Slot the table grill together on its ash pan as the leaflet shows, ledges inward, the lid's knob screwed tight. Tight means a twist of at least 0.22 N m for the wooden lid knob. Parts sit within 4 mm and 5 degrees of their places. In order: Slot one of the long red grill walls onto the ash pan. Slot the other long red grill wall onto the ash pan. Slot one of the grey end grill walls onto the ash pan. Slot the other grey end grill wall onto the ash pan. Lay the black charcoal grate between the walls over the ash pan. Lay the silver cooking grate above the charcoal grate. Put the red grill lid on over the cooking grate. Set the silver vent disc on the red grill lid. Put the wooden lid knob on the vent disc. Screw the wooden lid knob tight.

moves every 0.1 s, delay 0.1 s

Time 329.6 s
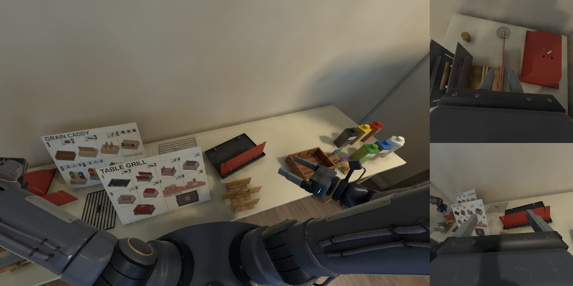C551 R566613321432523570573532560110e574532260 L292658302442577475460500592030e382574278

L502506499
L502512499
L502517500500501500500e494510500
L501521500e494512501
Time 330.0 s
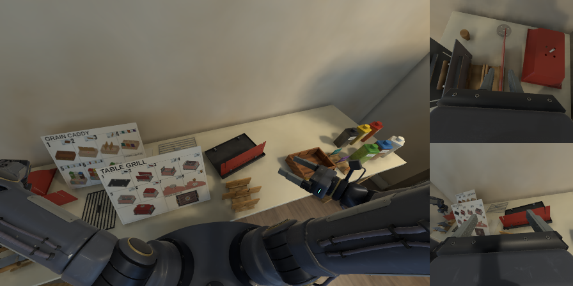C551 R566613321432523570573532560110e574532260 L292662302442577475460501592030e382575279

L501522499
L501518499
L501514499
L500508499
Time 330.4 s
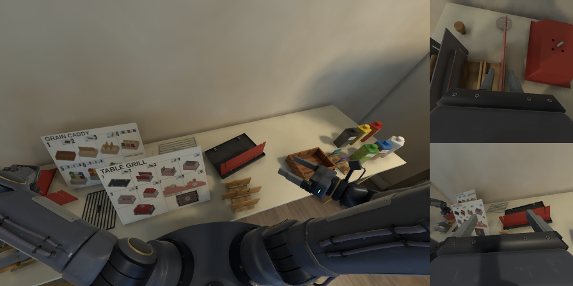C551 R566613321432523570573532560110e574532260 L292672302442577475461501592030e380580280

L501504499
L501501499
hold
L501499499500500500470
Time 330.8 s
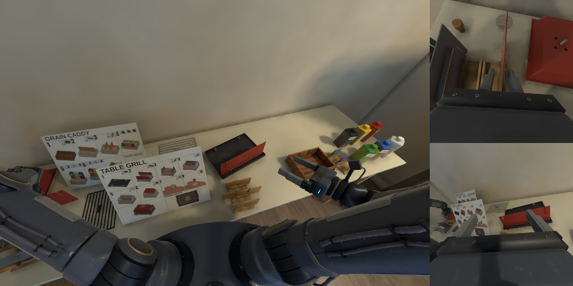C551 R566613321432523570573532560110e574532260 L292674302442577475461500592030e379582281

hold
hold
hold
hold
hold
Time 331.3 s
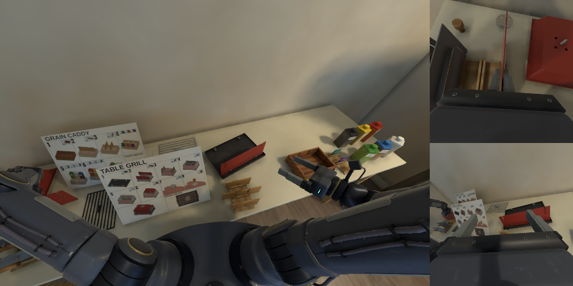C551 R566613321432523570573532560110e574532260 L292674302442577475461501592002e379582281

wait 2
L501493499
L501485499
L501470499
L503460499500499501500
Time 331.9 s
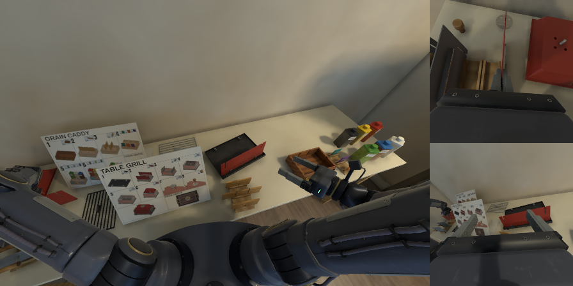C551 R566613321432523570573532560110e574532260 L293672301442578475461501592003e380581280

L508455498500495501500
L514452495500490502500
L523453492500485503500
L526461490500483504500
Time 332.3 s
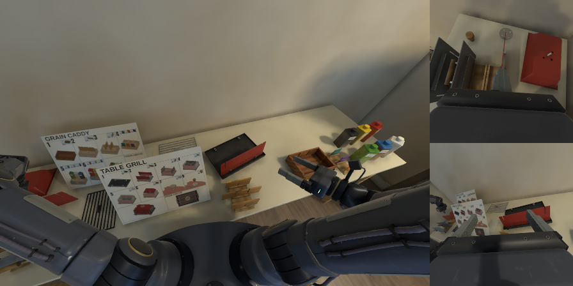C551 R566613321432523570573532560110e574532260 L295653301442576471455499589000e385570278

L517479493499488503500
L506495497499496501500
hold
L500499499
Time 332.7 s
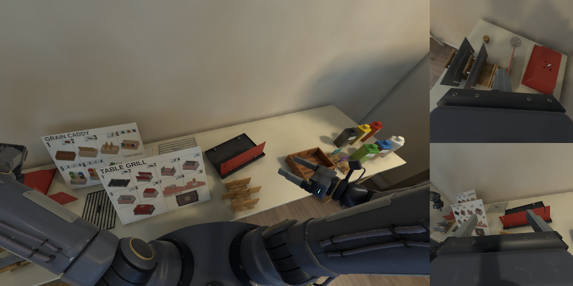C551 R566613321432523570573532560110e574532260 L302643298445574462441498581000e389563279

hold
L500501499500501500516
L498505500500503500500
L493512502500506499530
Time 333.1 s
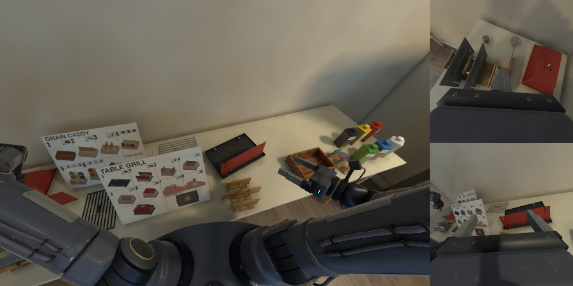C551 R566613321432523570573532560110e574532260 L302644299444574462442498581000e389563279

L487520503501509497500
L484524504501511497500
L484526505500512497500
L487522504500510498500
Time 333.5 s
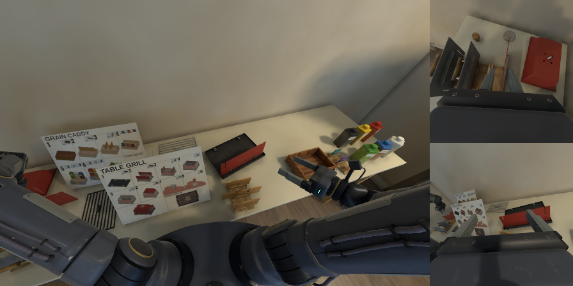C551 R566613321432523570573532560110e574532260 L296653301443576470454500589030e386568278

L491514502501506499500
L496507501501503499500
hold
hold
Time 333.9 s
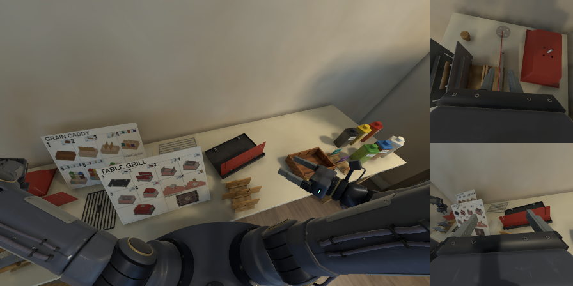C551 R566613321432523570573532560110e574532260 L292659302442578475461500592030e382574278

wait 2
L500501499
L500505499
L500512498
L501518498500500501500
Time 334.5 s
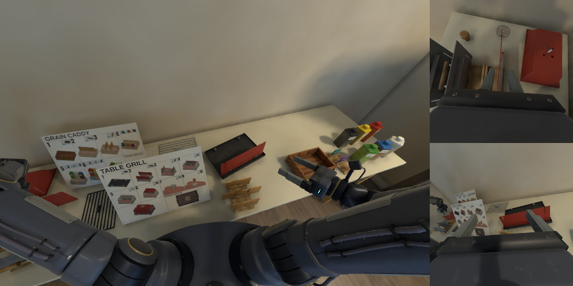C551 R566613321432523570573532560110e574532260 L292660302442578475461500592030e382574278

L501521499
L501521500
L500517500
L501513499
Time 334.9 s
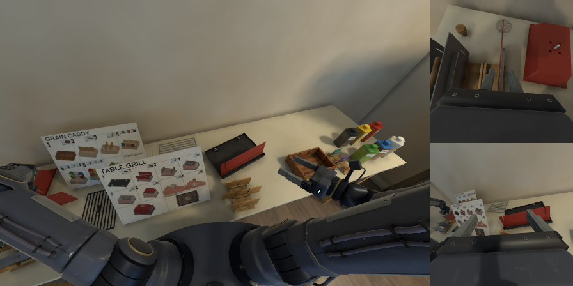C551 R566613321432523570573532560110e574532260 L292669302442577475461500592030e380579281

L501508499
L501504499
L501501499
hold
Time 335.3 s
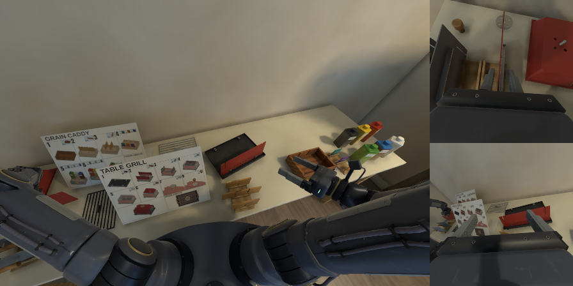C551 R566613321432523570573532560110e574532260 L292674302442577475461500592030e380582282

hold
L501499499500500500470
hold
hold
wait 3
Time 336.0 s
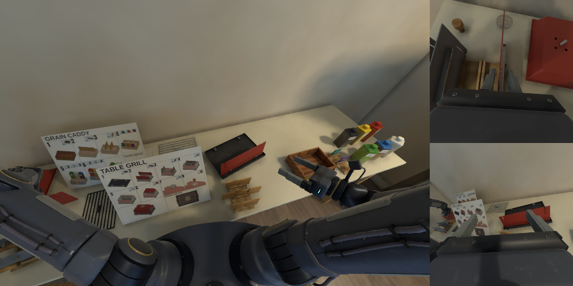C551 R566613321432523570573532560110e574532260 L292674301442577475461500592019e380582282

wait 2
L501498499
L501496499
L501494499
L501489499
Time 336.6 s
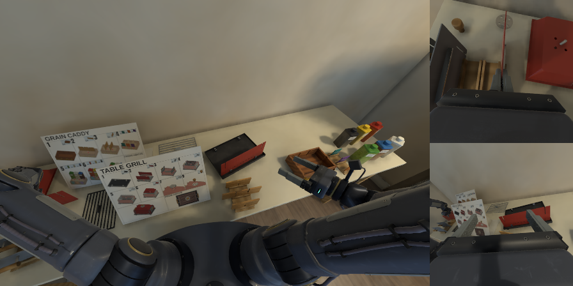C551 R566613321432523570573532560110e574532260 L292674301442577475461500592002e380582282

L501484499
L501485500
L501489500
L501492500
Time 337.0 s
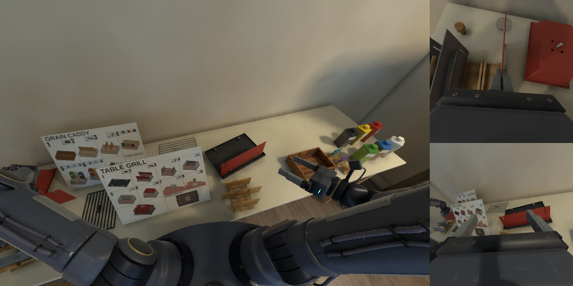C551 R566613321432523570573532560110e574532260 L292670301442578475461500592002e380580281

hold
hold
hold
L501491499
L502483499
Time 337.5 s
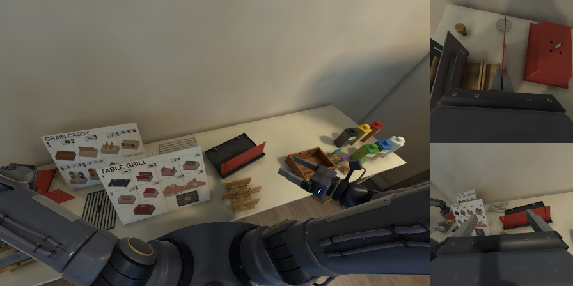C551 R566613321432523570573532560110e574532260 L292669301442578475461500592002e381579280

L504472498500499501500
L508464497500496501500
L516460492501491501500
L525460487502486501500
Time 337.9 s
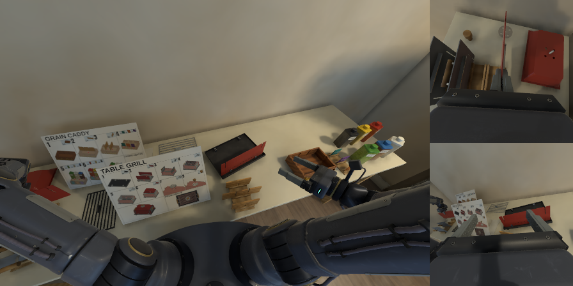C551 R566613321432523570573532560110e574532260 L295657301443577473457500590002e383573279

L534463482501481502500
L542467479501477503500
L546470478502476503500e520473491
L547469478503475503500
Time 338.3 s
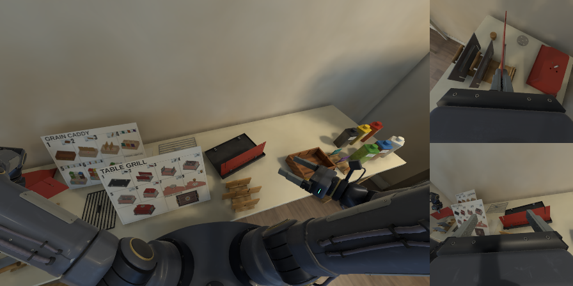C551 R566613321432523570573532560110e574532260 L310643293450576459432496574002e392560277

L547469477503474502500
L547470478502474502500
L547471479502474502500
L548471482503474502500
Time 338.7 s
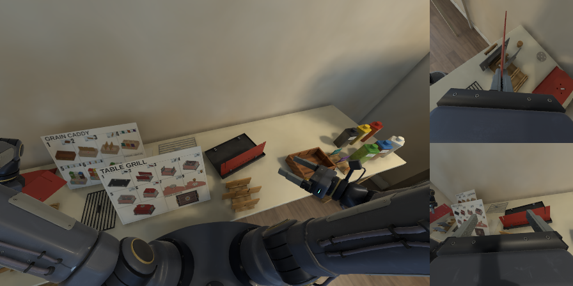C551 R566613321432523570573532560110e574532260 L329630284466577446410491543002e400549271

L548473489503474502500
L549476499503474501500
L550480512503473500500
L550483521503472500500
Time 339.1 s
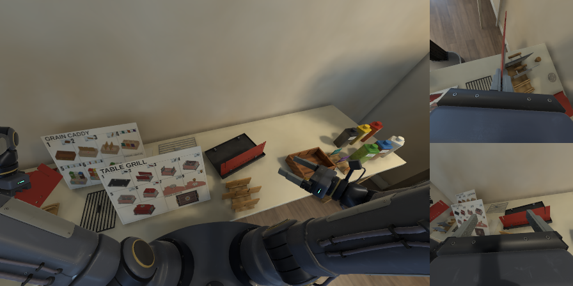C551 R566613321432523570573532560110e574532260 L350620281488579441401488504002e407543266

L549484527503472500500
L550485529503472499500
L551485530503472499500
L551485531503472500500
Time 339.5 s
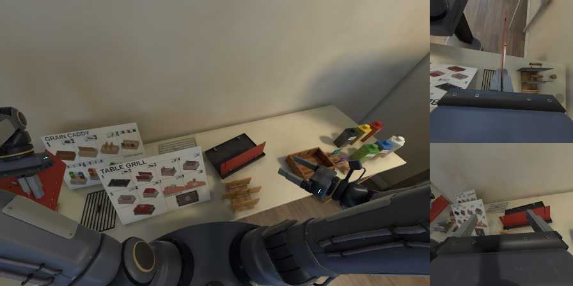C551 R566613321432523570573532560110e574532260 L370614293513582445408490463002e410542267

L550485531503472500500
L550485531504471499500
L550485532504471499500
L549485532503472499500
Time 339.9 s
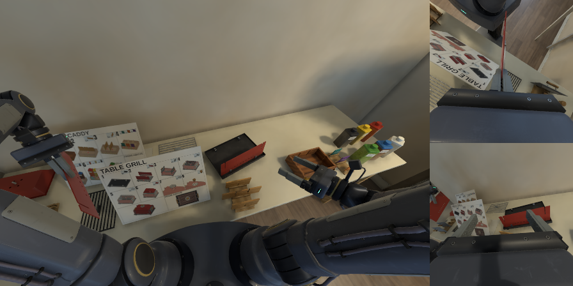C551 R566613321432523570573532560110e574532260 L391609307534585460431493427002e412540267

L549484532503472498500
L547484532504473498500
L547484533504472498500
L548484534504472498500
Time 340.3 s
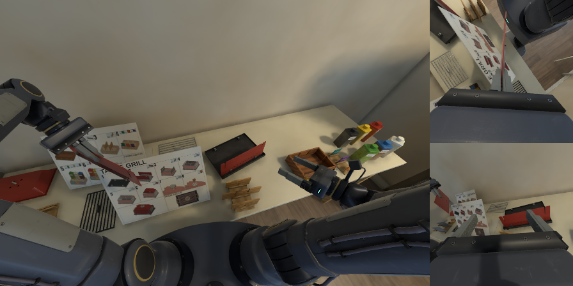C551 R566613321432523570573532560110e574532260 L411603321548586482467498406002e416537263

L548484533504472498500
L547483533504472498500
L545483532503472498500
L545484532504472498500
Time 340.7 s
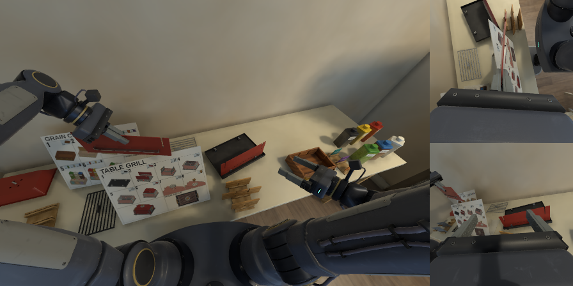C551 R566613321432523570573532560110e574532260 L431597335552585508509504400002e420535256

L545486533504474498500
L543490532503478498500
L541500531502483498500
L539510530501488499500
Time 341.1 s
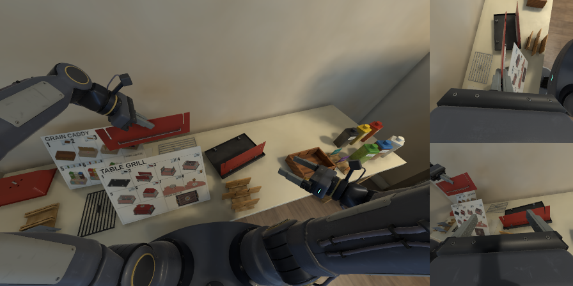C551 R566613321432523570573532560110e573532260 L449593350546583531544508411002e421534253

L537519530500494499500
L536525529499498499500
L535528528498500500500
L536528529
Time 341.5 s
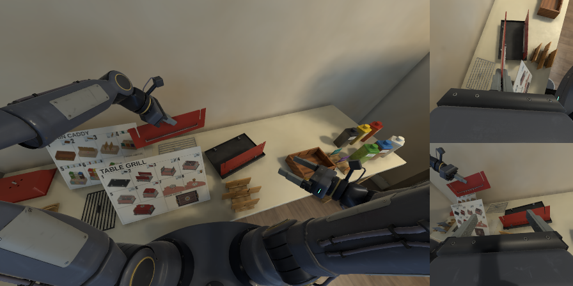C551 R566613321432523570573532560110e573532260 L465603362544583533551507414002e424535266

L536528529499500500500
L536529529e515515544
L535529528499499500500
L534528528498499500500
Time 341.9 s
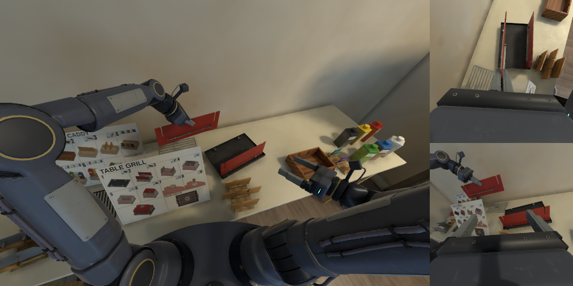C551 R566613321432523570573532560110e573532259 L480617375544584531551505414002e430539284

L535528528
L535529529499500500500
L535528528499500499500
L534529527499500499500
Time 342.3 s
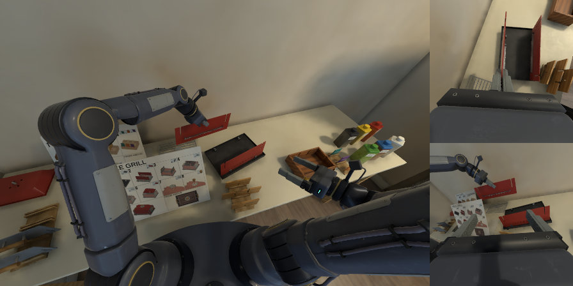C551 R566613321432523570573532560110e573532259 L494630388543585529551503414002e440548301

L534531524500500498500
L534533520500500496500
L534535516500499494500
L534537513501499493500
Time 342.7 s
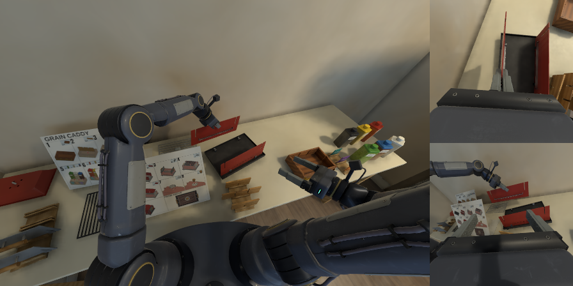C551 R566613321432523570573532560110e573532259 L509644398547584528551500414002e451562315

L531534510501500493500
L525529508501500493500
L518520506501500495500
L511511503
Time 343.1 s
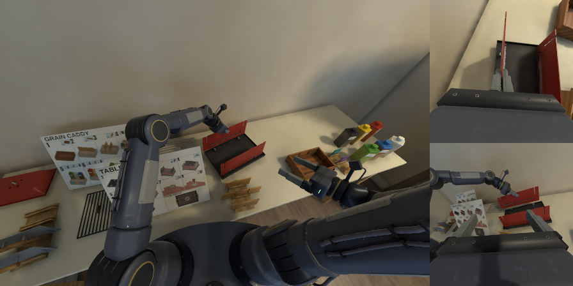C551 R566613321432523570573532560110e573532259 L522659403555579529551496414002e456576323

L505503501500499498500
hold
hold
hold
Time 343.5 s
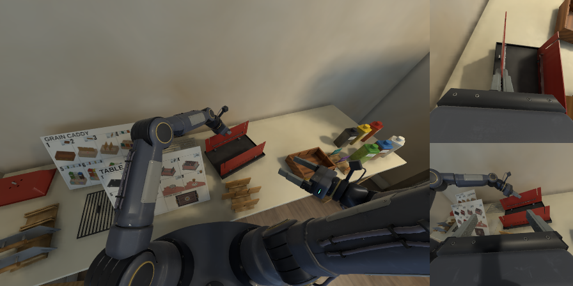C551 R566613321432523570573532560110e573532259 L524661404556578529552495414002e457580325

hold
hold
L498498498
L497498498
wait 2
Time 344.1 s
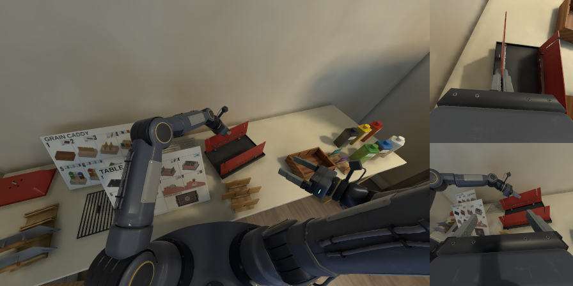C551 R566613321432523570573532560110e573532259 L523662403556578529552495415002e457580325

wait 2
L500498499501501500500
L500500500
L500502500
L499503499500500499500
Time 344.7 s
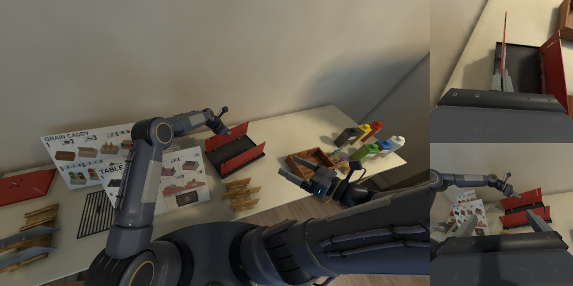C551 R566613321432523570573532560110e573532259 L524662404556578529551496414002e457581325

L499503499
L499503499
L499503499
L499502498
